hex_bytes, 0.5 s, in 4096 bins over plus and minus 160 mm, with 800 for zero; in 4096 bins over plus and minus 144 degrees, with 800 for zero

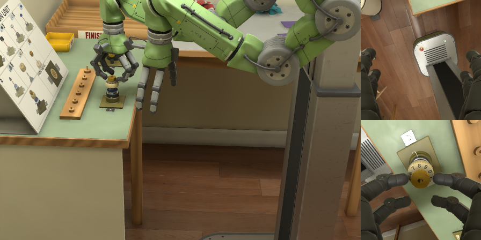R -180 724 1583, 0 100 0, -90 0 44, 31, tips 19 -23 131, 18 24 131, -18 22 130, -18 -23 131. L -46 648 1334, -4 100 8, 32 -6 95, 126, tips 18 74 147, 18 -74 147, -18 -74 147, -18 74 147. Base. Camera 795, 1 48 88, 100 -2 0

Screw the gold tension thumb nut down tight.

8798C28048008034ABC0D800800800800800800800800800800800800800800800800800800000800800800800800800800800800800800800800800800
